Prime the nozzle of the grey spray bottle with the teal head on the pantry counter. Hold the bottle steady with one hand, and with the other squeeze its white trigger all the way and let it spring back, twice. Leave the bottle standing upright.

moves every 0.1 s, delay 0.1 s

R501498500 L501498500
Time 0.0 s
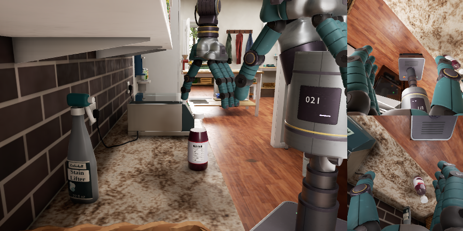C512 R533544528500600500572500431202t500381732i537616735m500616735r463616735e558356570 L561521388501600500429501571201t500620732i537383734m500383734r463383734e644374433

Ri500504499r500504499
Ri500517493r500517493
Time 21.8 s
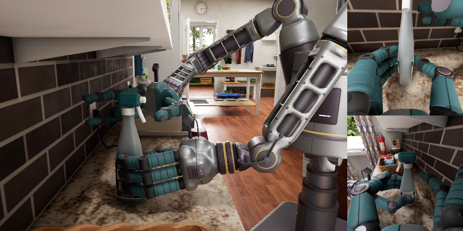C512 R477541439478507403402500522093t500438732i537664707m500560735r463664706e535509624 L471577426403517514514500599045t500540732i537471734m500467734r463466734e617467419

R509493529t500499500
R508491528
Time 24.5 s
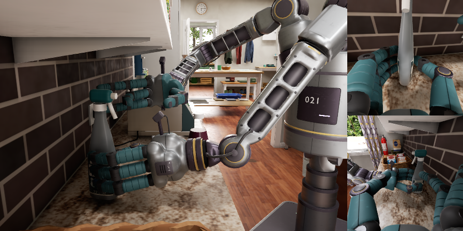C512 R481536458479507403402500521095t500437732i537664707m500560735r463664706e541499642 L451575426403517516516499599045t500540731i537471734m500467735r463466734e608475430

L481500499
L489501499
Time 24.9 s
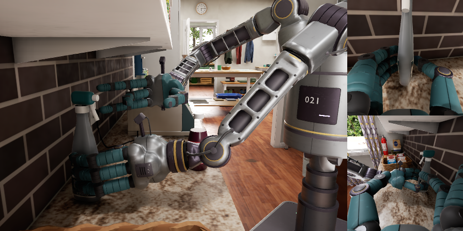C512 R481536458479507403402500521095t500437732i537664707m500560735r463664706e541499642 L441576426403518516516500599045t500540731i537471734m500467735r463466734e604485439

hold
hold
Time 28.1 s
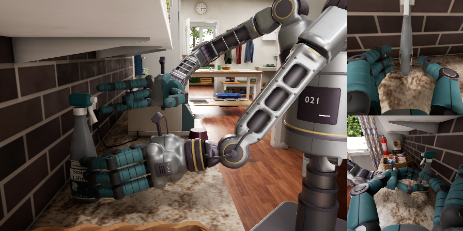C512 R481536458479507402402500521095t500437732i537664707m500560735r463664706e541499642 L453575424402518513513500599086t500559732i537444735m500444735r463444735e610474428

L530487496
L527487496
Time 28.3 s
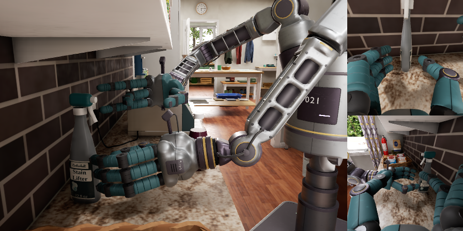C512 R481536458479507402402500521095t500437732i537664707m500560735r463664706e541499642 L460573423402518512513500599087t500559732i537444735m500444735r463443735e613468423

L522488497
L516491498e503492496
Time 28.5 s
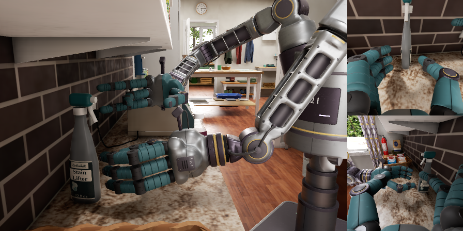C512 R481536458479507402402500521095t500437732i537664707m500560735r463664706e541499642 L466571422402518512513500599087t500559732i537443735m500444735r463443735e616464419

L511494499
L505495500
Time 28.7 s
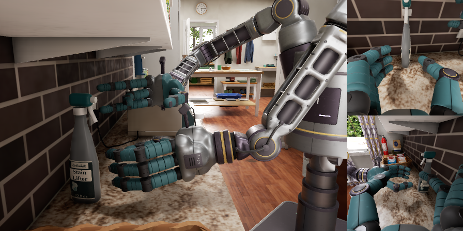C512 R481536458479507402402500521095t500437732i537664707m500560735r463664706e541499642 L470569422402518513513500599087t500559732i537443735m500444735r463443735e617460418

hold
L502498500
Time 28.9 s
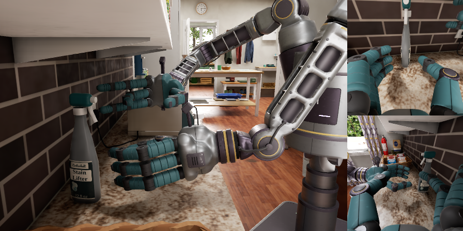C512 R481536458479507403402500521095t500437732i537664707m500560735r463664706e541499642 L471568422403518514514500599087t500559732i537443735m500444735r463443735e618459417

L502498500
hold
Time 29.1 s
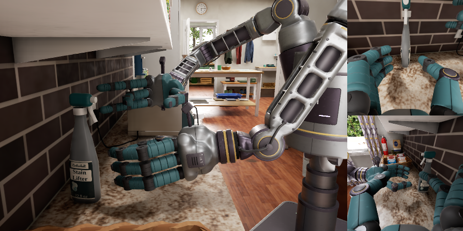C512 R481536458479507403402500521095t500437732i537664707m500560735r463664706e541499642 L471568422403518514514500599087t500559732i537443735m500444735r463443735e618460417

hold
hold
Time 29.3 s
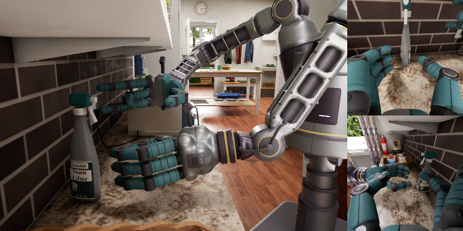C512 R481536458479507403402500521095t500437732i537664707m500560735r463664706e541499642 L471568421403517514514500599087t500559732i537443735m500444735r463443735e618460417

hold
hold
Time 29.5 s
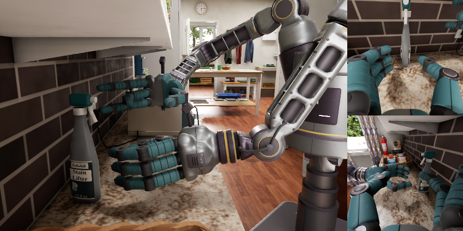C512 R481536458479507403402500521095t500437732i537664707m500560735r463664706e541499642 L471568422403517514514500599087t500559732i537443735m500444735r463443735e618460417

hold
hold
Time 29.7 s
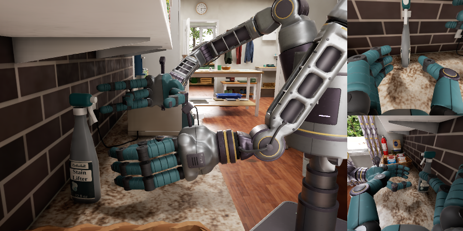C512 R481536458479507403402500521095t500437732i537664707m500560735r463664706e541499642 L471568422403517514514500599087t500559732i537443735m500444735r463443735e618460417

hold
hold
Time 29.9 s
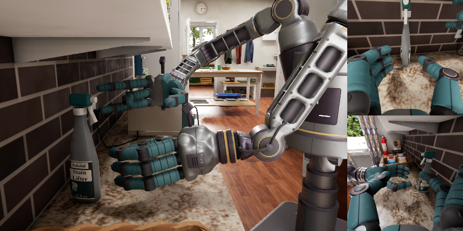C512 R481536458479507403402500521095t500437732i537664707m500560735r463664706e541499642 L471568422403517514514500599087t500559732i537443735m500444735r463443735e618460417

done
